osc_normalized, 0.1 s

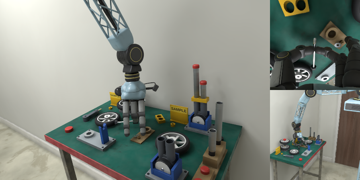R 719 61 30, -9 -5 -99, -84 -53 10, 0, tips 0 -14 158, 30 95 176, 0 9 160, -30 96 176. Camera 163 -387 420, 74 58 -33, 59 -80 -11

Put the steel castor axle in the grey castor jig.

[-0.012, 0.009, 0.068, -0.068, -0.045, -0.004, 1.00, 0.000, 0.000, 0.000, 0.000, 0.000, 0.000, 0.000, 0.000, 0.000, 0.000, 0.000, 0.000]
